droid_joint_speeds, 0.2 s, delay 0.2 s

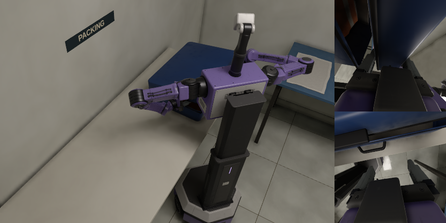R joints 101 88 68 135 -76 -79 28, 395 -276 192, 19 18 -97, 67 -75 -1, 94. L joints 72 87 46 128 40 -55 -57, 283 141 186, 29 -95 6, 11 10 99, 75. Torso joints 833. Base. Camera -1096 803 1535, 67 -25 -70, -30 -95 5

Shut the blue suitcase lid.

[0.00, 0.00, 0.00, -0.01, 0.00, 0.00, -0.01, 0.00, -0.07, -0.12, -0.04, -0.14, 0.06, -0.08, -0.20, 0.22, 0.000, 0.000, 0.000, 0.00]
